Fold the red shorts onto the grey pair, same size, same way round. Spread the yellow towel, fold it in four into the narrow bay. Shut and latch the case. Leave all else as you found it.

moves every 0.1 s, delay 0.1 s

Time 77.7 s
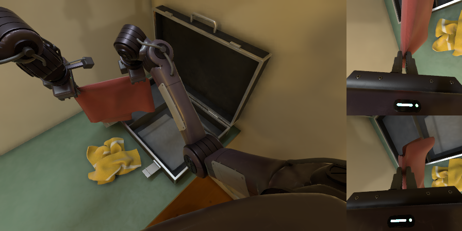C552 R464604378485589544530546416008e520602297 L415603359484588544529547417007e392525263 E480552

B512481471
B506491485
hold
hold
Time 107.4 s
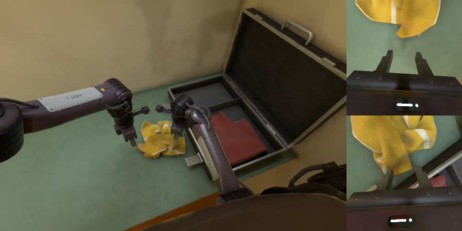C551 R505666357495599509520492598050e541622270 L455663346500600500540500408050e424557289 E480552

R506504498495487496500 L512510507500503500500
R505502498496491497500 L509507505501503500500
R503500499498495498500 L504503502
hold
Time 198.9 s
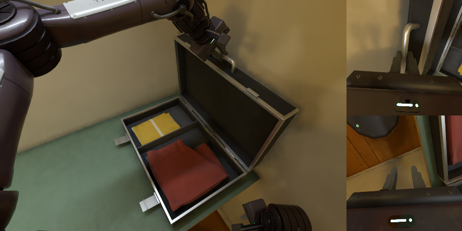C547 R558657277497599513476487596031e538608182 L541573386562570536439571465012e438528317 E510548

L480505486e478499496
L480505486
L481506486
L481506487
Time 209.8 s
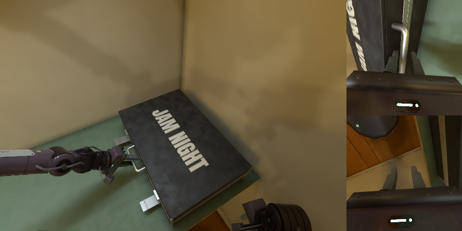C547 R558657277497599513476487596031e539609183 L458667338562571535439571465026e378560280 E510548

L490483493501500500500
L487482491501500500497
L487488493
L487495496
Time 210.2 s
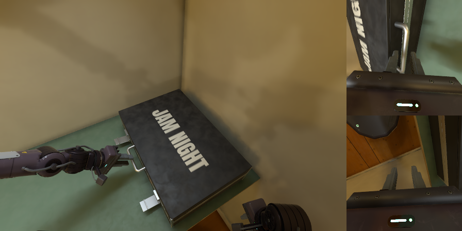C547 R558657277497599513476487596031e539609183 L454660335561570536439571465026e375557272 E510548

L485499502500500500496
L482501509500500500497
L479503514
L478503516500500500497
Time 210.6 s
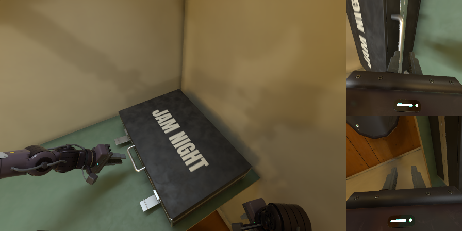C547 R558657278497599513476487596031e539609183 L446659337561570536439571465020e373555268 E510548

L478504518
L479504520500500500497
L481504520
L482505519500500501497
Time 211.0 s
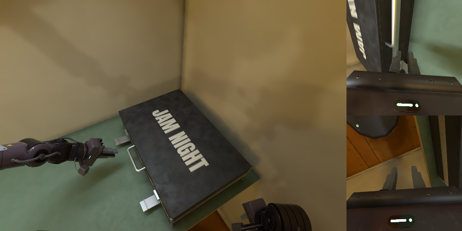C547 R558657277497599513476487596031e539609183 L436662345562570535439571465014e375556271 E510548

L484506517
L486507515501500500497
L487510514
L487513513
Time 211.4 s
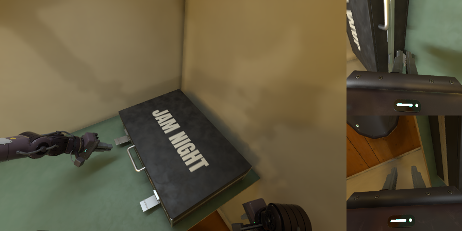C547 R558657277497599513476487596031e539609183 L429665353562570535439571465006e377558276 E510548

L488515513
L489517513500500500497
L489519513
L490519512
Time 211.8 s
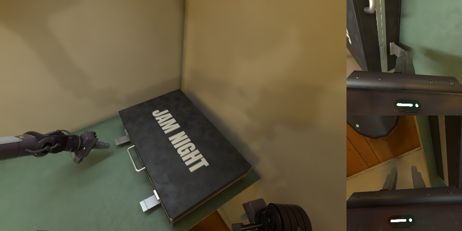C547 R558657277497599513476487596031e539609183 L423672360562570535439571465000e381563283 E510548

L493516509
L496511507
L498505503
hold
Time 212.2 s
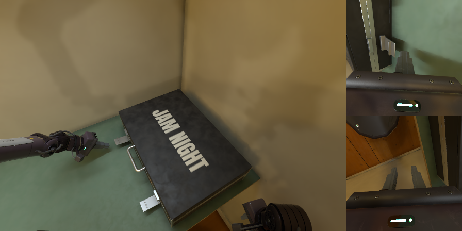C547 R558657277497599513476487596031e539609183 L419680364562570535439571465000e386570288 E510548

hold
hold
L502501500
L503504500
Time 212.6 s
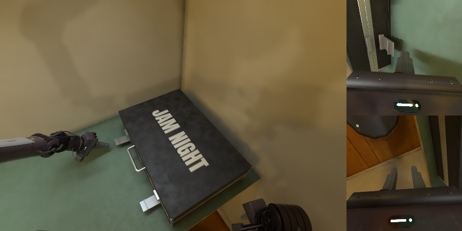C547 R558657277497599513476487596031e539609183 L419680365562570535439571465000e386571288 E510548

L505506501500500501500
L506506502
L507505502
L508504502
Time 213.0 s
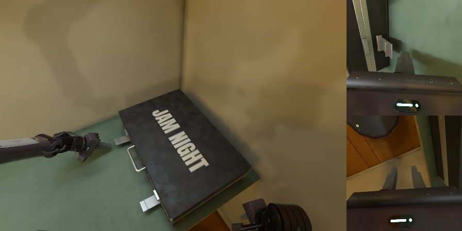C547 R558657277497599513476487596031e539609183 L421683365561571535438571465000e388573289 E510548

L508503503
L508501503
L510500504
L510499504
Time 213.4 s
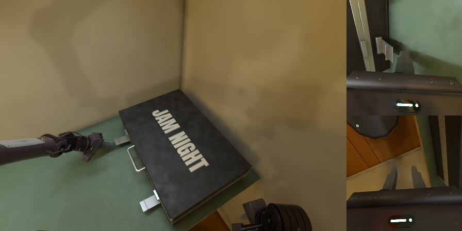C547 R558657277497599513476487596031e539609183 L424685367561571535439571465000e390575291 E510548

L506496502
L503493500
L501491499
L500489499
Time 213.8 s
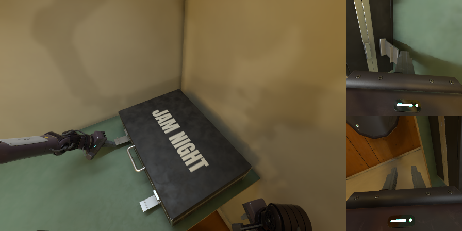C547 R558657277497599513476487596031e539609182 L427683369561571536439571465000e391574292 E510548

L502488500
L503489500
L504489501
L505490501
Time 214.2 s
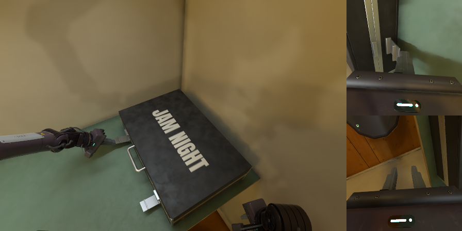C547 R558657277497599513476487596031e539609183 L427679369561571535438571465000e389571291 E510548

L506490502500500500500
L507491502
L507491503
L507492503
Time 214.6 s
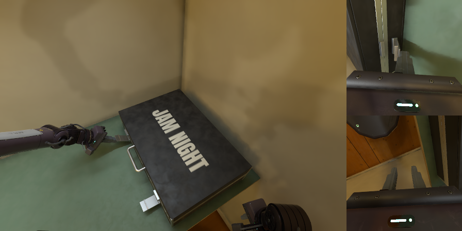C547 R558657277497599513476487596031e539609183 L429676370561571535438571465000e388568291 E510548

L507493503
L507493503
L507494502
L506496501
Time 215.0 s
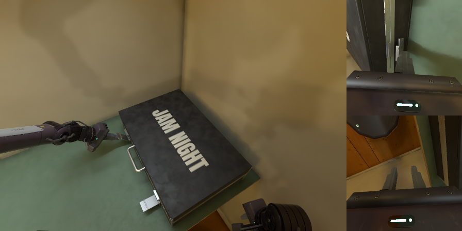C547 R558657277497599513476487596031e539609183 L432672372561571535438571465000e388567291 E510548

hold
hold
hold
L501498499
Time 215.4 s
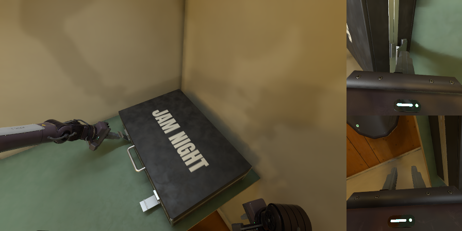C547 R558657277497599513476487596031e539609183 L433672372561571535438571465000e388567291 E510548

L503497500
L504496501
L504496501
L504497501
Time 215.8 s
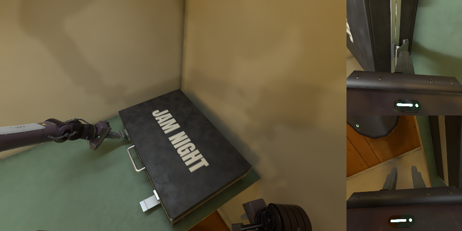C547 R558657277497599513476487596031e539609183 L434671373561571535438571465000e388566292 E510548

L504498501
L504498501
L504498501
L504498501
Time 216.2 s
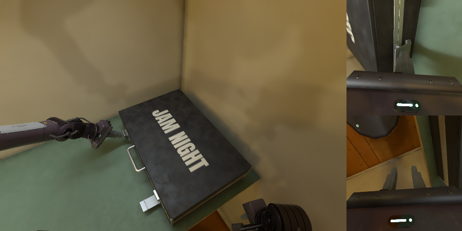C547 R558657277497599513476487596031e539609183 L436670374561571535438571465000e388566292 E510548

L505499501
L505499501
L504499501
L504498501
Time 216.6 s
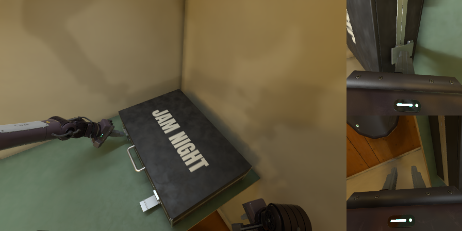C547 R558657277497599513476487596031e539609183 L437670375561571535438571465000e389567293 E510548

L505498501
hold
hold
hold
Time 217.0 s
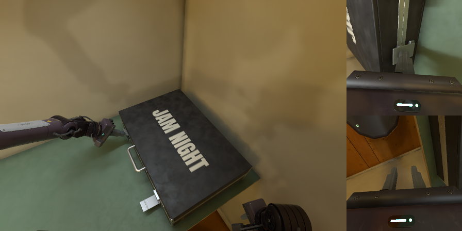C547 R558657277497599513476487596031e539609183 L438670375561571535438570465000e390567294 E510548

L496497495
L489496490500500499500
L483496483
L483497476
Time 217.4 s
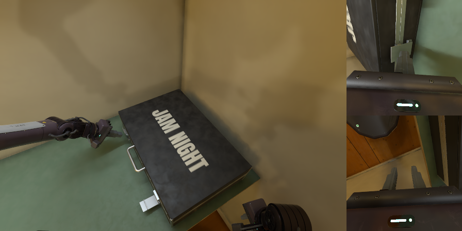C547 R558657277497599513476487596031e538609182 L435669372561571535439571465000e387566291 E510548

L488499468
L497501463e487490483
L505501462e488491482
L509501464e490495483
